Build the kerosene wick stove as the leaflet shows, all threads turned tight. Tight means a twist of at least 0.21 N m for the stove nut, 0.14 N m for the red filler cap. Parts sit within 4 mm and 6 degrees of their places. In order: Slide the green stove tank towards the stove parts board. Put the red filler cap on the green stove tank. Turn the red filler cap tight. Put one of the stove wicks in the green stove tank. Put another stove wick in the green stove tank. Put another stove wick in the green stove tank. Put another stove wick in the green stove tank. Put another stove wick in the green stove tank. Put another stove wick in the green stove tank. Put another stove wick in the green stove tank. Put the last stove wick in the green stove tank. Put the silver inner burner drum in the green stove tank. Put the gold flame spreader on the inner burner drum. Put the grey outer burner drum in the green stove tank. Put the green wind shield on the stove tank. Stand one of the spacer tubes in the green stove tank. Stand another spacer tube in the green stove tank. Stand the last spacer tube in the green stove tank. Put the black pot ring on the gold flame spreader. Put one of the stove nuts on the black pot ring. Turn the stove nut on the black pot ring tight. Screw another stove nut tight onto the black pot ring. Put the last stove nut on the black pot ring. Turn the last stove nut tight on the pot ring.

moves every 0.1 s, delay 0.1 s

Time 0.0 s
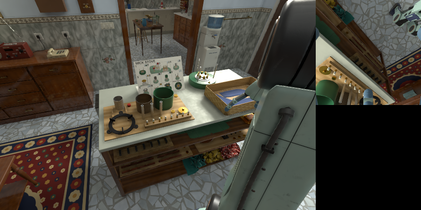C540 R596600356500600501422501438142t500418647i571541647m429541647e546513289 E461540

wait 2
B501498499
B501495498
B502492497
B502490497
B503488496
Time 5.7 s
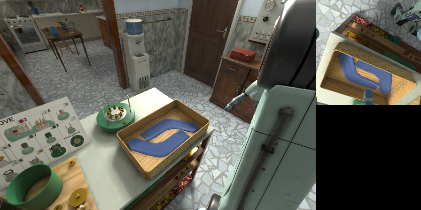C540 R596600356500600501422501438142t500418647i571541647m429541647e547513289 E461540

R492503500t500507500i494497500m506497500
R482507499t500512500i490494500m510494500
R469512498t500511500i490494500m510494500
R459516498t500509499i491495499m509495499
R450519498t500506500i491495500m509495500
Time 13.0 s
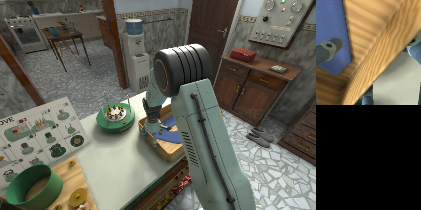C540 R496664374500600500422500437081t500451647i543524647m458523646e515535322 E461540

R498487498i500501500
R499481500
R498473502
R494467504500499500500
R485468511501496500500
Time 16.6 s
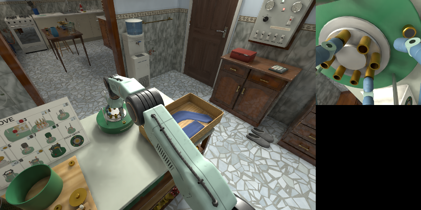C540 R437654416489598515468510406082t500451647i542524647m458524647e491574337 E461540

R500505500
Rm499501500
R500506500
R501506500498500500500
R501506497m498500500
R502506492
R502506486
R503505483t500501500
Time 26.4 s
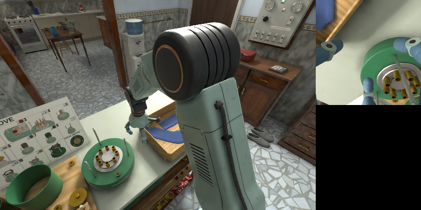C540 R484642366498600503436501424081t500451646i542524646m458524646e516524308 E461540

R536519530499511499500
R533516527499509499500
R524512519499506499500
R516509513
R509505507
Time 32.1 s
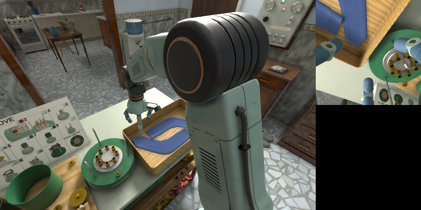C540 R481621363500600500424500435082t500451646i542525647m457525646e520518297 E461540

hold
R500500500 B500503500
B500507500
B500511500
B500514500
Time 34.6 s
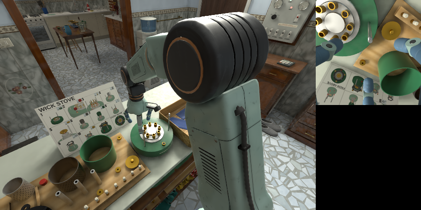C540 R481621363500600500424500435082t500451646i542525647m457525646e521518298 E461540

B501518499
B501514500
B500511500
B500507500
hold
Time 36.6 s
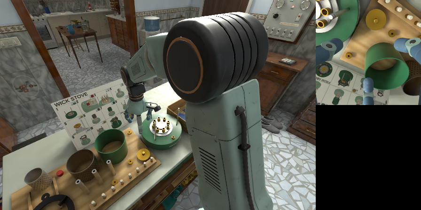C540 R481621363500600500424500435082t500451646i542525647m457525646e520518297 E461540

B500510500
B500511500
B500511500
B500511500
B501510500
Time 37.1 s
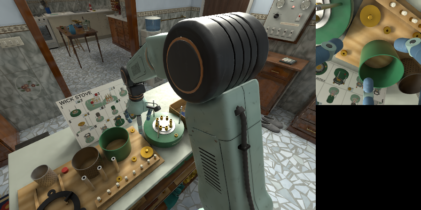C540 R481621363500600500424500435082t500451646i542525647m457525646e520518298 E461540

B501510500
B500510500
B500510500
B500510500
B500509500
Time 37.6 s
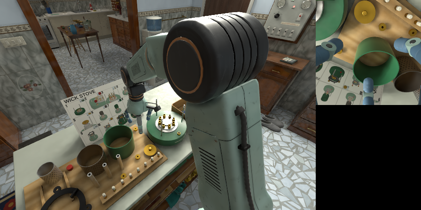C540 R481621363500600500424500435082t500451646i542525647m457525646e520518297 E461540

B500508500
B500508500
B500507500
B501506500
B501506500
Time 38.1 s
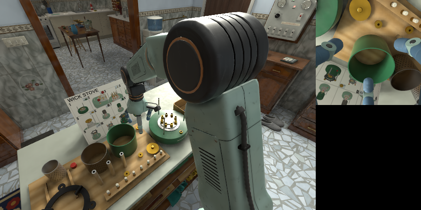C540 R481621363500600500424500435082t500451646i542525647m457525646e520518297 E461540

B500505499
B500504499
B500503500
hold
B500501500
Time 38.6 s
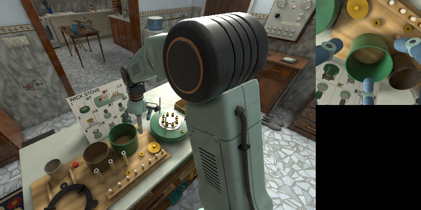C540 R481621363500600500424500435082t500451646i542525647m457525646e520518297 E461540

hold
hold
hold
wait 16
E507503
E529511
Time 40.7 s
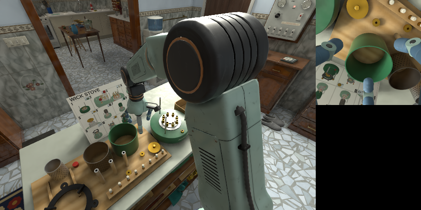C540 R481621363500600500424500435082t500451646i542525647m457525646e520518297 E461540

E560522
E585531
E592534
E576528
hold
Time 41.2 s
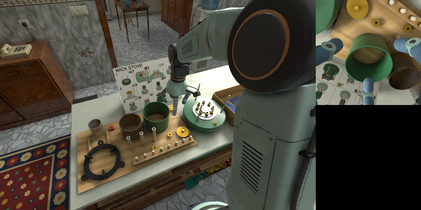C548 R533618362500600500405500469082t500451646i542525647m457525646e544515287 E484548

hold
hold
hold
hold
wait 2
R492502502t500510500i492495500m508495500
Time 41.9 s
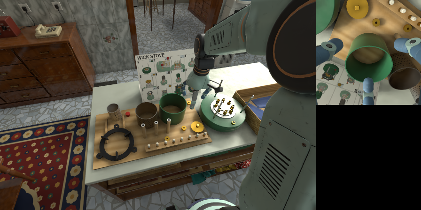C550 R543618360500600500403500476082t500451646i542525647m457525646e548515284 E488550

R483505504500499500500t500512500i490494500m510494500
R471510506500498500500t500512500i490494500m510494500
R461513509500498500500t500511500i490494500m510494500
R455514510500498500500t500504500i496498500m504498500
R452515510500497500500t500508498i488493497m512493497
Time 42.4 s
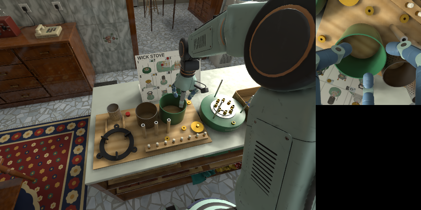C550 R529622363500600500404500474054t500466646i531518647m469518646e544517288 E488550

R451516511500497500500t500504500i496498500m504498500
R450516511501497501500i497498500m503498500
R450516511501497501500t500507498i490494497m510495497
R451515510500497501500t500519492i476486488m524486488
R451515510500497501500t500504500i495497499m505497499
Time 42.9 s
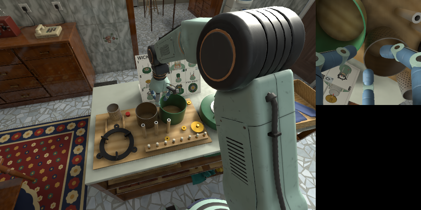C550 R499632370500600499405500468024t500478643i516510643m483510643e530528300 E488550

R451516511501497500500t500493503i509505504m492505504
R451516511501497500500
R452516511500497501500
R452516511500497501500m496502501
R453517510501497501500
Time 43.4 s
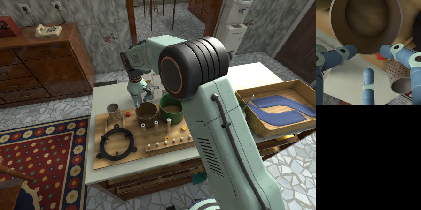C550 R475639375501600499407500463040t500471646i524514647m476514646e518540307 E488550

R461523508501497501500
R470530507
R479535505
R485537503
R490529502
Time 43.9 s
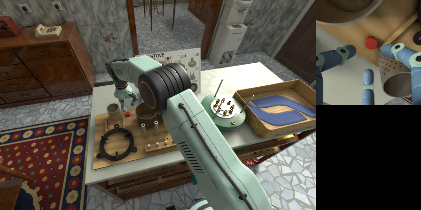C550 R457655379500600500408500460042t500471646i525514647m475514647e506559314 E488550

R494519502
R497509501
hold
hold
hold
R502505499
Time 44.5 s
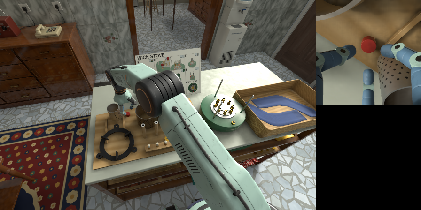C550 R455662380500600500408500460042t500471646i525514647m475514647e503566316 E488550

R502511498500499499500
R502517498
R501520498t500504500i496498500m504498500
R501517499t500503499i495497498m504497498
R500512500t500504500i496498500m504498500
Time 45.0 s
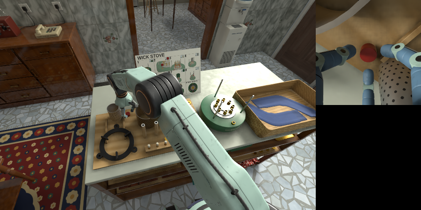C550 R456668379501600500409501459041t500472646i525514647m476514647e502568316 E488550

Rt500504500i496498500m504498500
hold
Rt500504500i496498500m503498500
R500500500t500504500i496497500m504498500
Rt500504500i496497500m504498500
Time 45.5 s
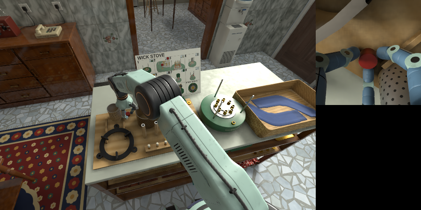C550 R456671379501600500409501459027t500478646i518511647m481511646e502570317 E488550

Rt500499500i499500500m500499500
Rt500503499i495497498m504497498
Rt500507497i490495495m509495495
Rt500510496i488493494m512493494
R500499500m512494494
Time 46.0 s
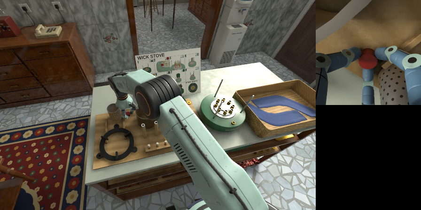C550 R456671379501600500409501459023t500480646i516509646m483510646e502570317 E488550

R500492500i489494494
R500482500
R503469500m511494495
R507458499
R514448498499501500500
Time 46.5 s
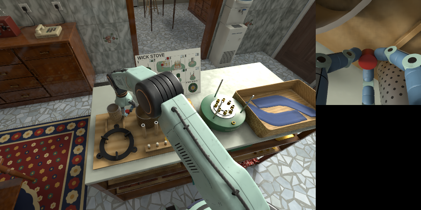C550 R456664379501600500409501459022t500480646i516509646m483510646e503565315 E488550

R521444497499502500500
R525449496500502500500
R527458495500503500500
R533471495499504500500
R541482494499505500500
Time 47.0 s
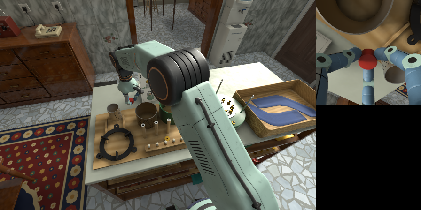C550 R469635376500600500407500463022t500480646i516509646m483510646e516542308 E488550

R551487493500506499500
R558486491500506499500
R560486490499506500500
R560487490499507500500
R561487490500507499500
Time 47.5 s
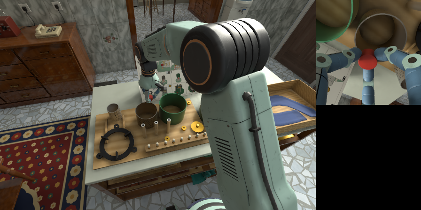C550 R495628372499600500404500473022t500480646i516509646m483510646e529529301 E488550

R560486491500507499500
R560486491499507499500
R561486491499506499500
R561487490500506500500
R561487490500507500500
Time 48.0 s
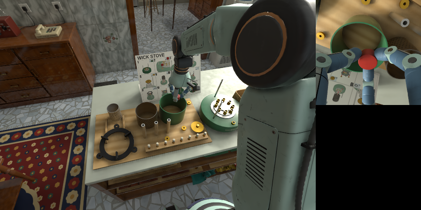C550 R532620366499600500401499486022t500480646i516509646m483510646e546518289 E488550

R561486490499507499500
R561486491499507499500m510493495
R561487491500507499500
R561487491500507499500
R559490491500507499500
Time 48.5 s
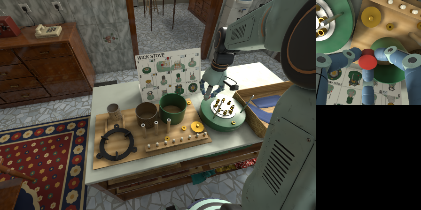C550 R562614361499600500400499498022t500480646i516509646m483509646e554515283 E488550

R556496492500506499500
R547510493500505499500
R537524494499504499500
R530539496499503499500
R527550497500503500500
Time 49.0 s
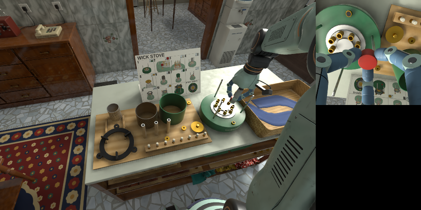C550 R591618357499600500400499510022t500480646i516509646m483509646e563517287 E488550

R524556496
R522556496t500509496i490495496m511494495
R518549497
R514542497
R508529498
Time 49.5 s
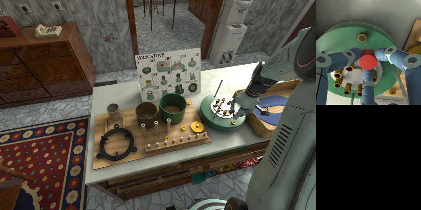C550 R602644355499600500401499512022t500480646i516510646m483509646e572525298 E488550

R504519499
R501509500
R500503500
hold
hold
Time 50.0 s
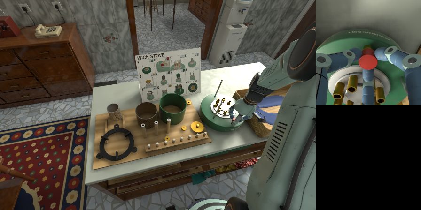C550 R605654355499600500401499512022t500481646i516510646m483510646e575529302 E488550

R500500500i490494495
R500501500
R500503500
R500505500
R500506500
R500505500
R500505500
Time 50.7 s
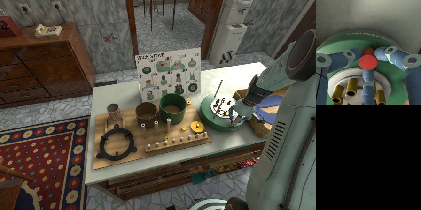C550 R605656355499600500401499512022t500481646i516509646m483510646e575530303 E488550

R500505500
hold
hold
R500501500500524499500
R500501500500547499500
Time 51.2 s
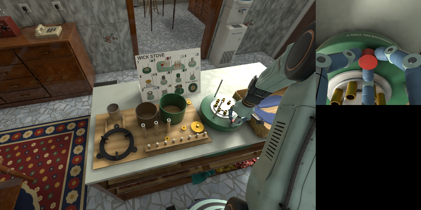C550 R605657354500600500403500525022t500481646i517509646m484510646e576531304 E488550

R500500501500555500500
R500500501500555500500
R500501500500556500500
R500500500500556499500i488495494
R500500500500556499500
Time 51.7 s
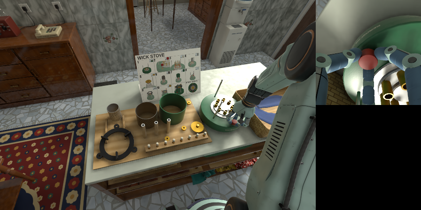C550 R605657354500600500463500593022t500481646i517509646m484510646e576531304 E488550

R500500500500555500500
R500500500500556500500
R500500500500553500500t500506497i491496496m508495496
R500500500500533500500t500502499i497499499m503498499
R500500500500512500500t500499500i501500500m499500500
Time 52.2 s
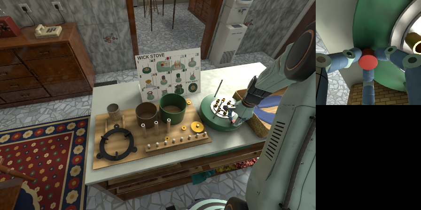C550 R605657354500600500557500582022t500480646i517509646m483510646e575531304 E488550

Rt500497500i503501500m497502500
Rt500496500i503502500m497502500
hold
Rt500499500i502502500m498501500
Rt500499500i502502500m498501500
R500500500500496500500
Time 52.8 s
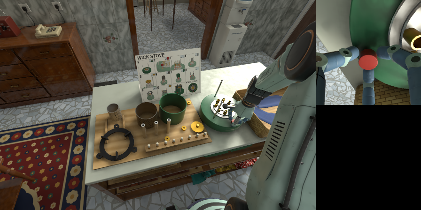C550 R605657354500600500560500580031t500476646i520511646m480512646e576531304 E488550

R500500500500476500500
R500500500500455500500t500499501
R500500500500445500500
R500499500500444500500
R500499501500443500500
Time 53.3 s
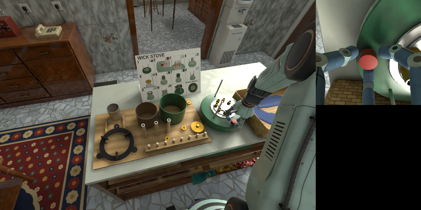C550 R605657354500600500509500600034t500475647i522512646m479513646e575531304 E488550

R500500501500443500500
R500500500500443501500
R500500500500443501500
R500500500500444500500
R499500500500443500500
